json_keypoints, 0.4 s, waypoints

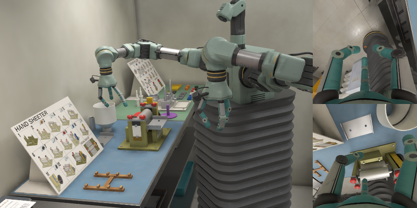R 543 -336 194, 0 -1 -100, -98 -18 0, 118, tips 0 -12 147, 82 47 140, -83 47 140. L 342 368 265, 0 -1 -100, 75 -66 1, 33, tips 0 30 147, 18 -11 147, -18 -11 147. Base. Camera 885 1338 669, -32 -91 -28, -93 35 -7
{"right": {"points": [542.7, -335.7, 313.6, 610.7, -324.2, 193.5, 474.6, -348.8, 193.7], "thumb": [0.0, -11.6, 146.8], "index": [82.3, 47.0, 140.1], "middle": [-82.6, 47.3, 140.0]}, "left": {"points": [341.8, 369.5, 385.1, 361.5, 350.7, 265.4, 322.0, 385.3, 264.9], "thumb": [0.0, 30.2, 146.7], "index": [18.5, -10.8, 146.7], "middle": [-18.2, -10.9, 146.6]}, "base": [0.0, 0.0, 0.000]}

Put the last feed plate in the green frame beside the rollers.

{"right": {"points": [538.1, -341.3, 315.6, 606.4, -329.3, 195.9, 471.0, -353.6, 195.3], "thumb": [0.0, -11.7, 146.9], "index": [82.9, 47.2, 139.5], "middle": [-83.3, 46.8, 139.7]}, "left": {"points": [337.4, 364.9, 389.1, 357.5, 345.7, 269.5, 318.1, 380.4, 268.8], "thumb": [0.0, 31.0, 146.7], "index": [18.6, -10.8, 146.5], "middle": [-18.7, -10.3, 146.7]}, "base": [15.7, 34.5, 0.084]}
